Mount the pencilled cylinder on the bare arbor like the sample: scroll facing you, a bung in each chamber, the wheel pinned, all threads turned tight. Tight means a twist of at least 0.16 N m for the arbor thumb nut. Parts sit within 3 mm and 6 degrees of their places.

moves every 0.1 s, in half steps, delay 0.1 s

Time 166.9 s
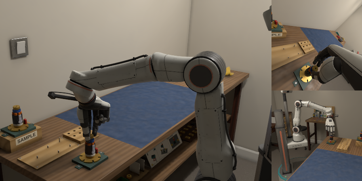C519 R465647532502600502506498600029t521541677i534591678m509591678r486557593l470556583e558559455

R502498500501424504500
R502496500501438504500
R502496500500448502500
R502496501500454502500r500500501
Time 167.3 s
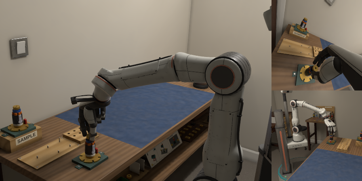C519 R465647532500600502451498587029t521541677i534591678m509591678r486557593l470556584e570558449

R502498501499460502500
R502498501499464502500
R502498501500464502500
R502498500500464502500
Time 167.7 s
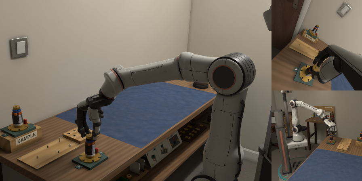C519 R465647532499600502426498567029t521541677i534591678m509591678r486557594l470556584e571558448

R500498500499464502500
R500500500499462502500
R500500500499458502500
R502500500498456500500
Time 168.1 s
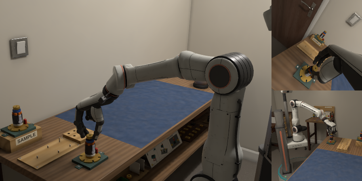C519 R465647532498600503410497544029t521541677i534591678m509591678r486557594l470556584e569558450

R500498500498450500500
R500498500498446500500
R500500502498438500500
R500500502498432500500
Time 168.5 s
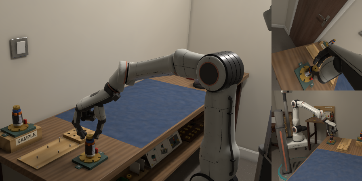C519 R465647532498600502400497508029t521541677i534591678m509591678r486557594l470556584e564558456

R500500502498426500500
R502500500498422499500
R502500500495418497500
R500500500495416497500t500504500i500497500m500496500
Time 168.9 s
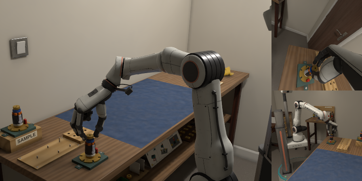C519 R465647532496600502411498455029t521541677i534591678m509591678r486557594l470556584e555561470

R500502500497416497500t500506500i500495500m500494500
R500502498497424497500t500506500i500495500m500494500
R500500498497454497500t500500499i499494500m500494499
Rt500504499i499499500m500498499
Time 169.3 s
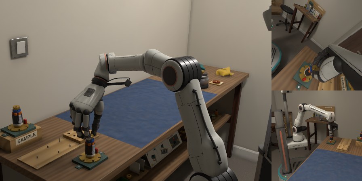C519 R465647532496600500453498412022t522544678i534587678m509586679r486557594l470556584e542570484

Rt500510497i499497498m500497498r500500498l500500499
Rt501515496i499496498m500496498r500500496l500500496
Rt501516496i499494498m500495498r500500496l501500496
Rr500500496l501501496
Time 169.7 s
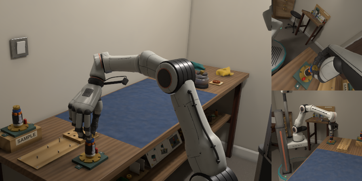C519 R465647532498600499460498409019t521545677i534586678m509585678r486557592l470556583e540571486

R503498497500502500500r500500496l501501497
R503498497500504500500t501514496r500501496l501501497
R501498498500522500500r500501496l500501497
R501498498500548500500
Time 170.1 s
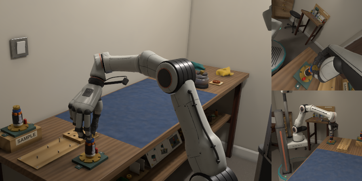C519 R465647532498600499458498409019t521546677i534586678m509585678r486557587l470557578e540571486

R503498495500570500500r500501496l500501497
R503498495500580502500
R501498496502582501500t503514496r500501497l500501497
R501498496502584501500r499502498
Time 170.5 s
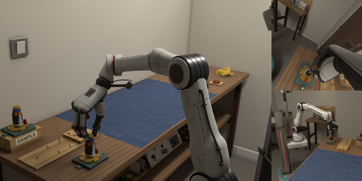C519 R465647532498600499422498438019t520546677i534586678m509585678r486558582l470559574e549564477

R501498496503580503500
R501498496503574503500
R501498496502568501500r500502499
R499498496502562501500
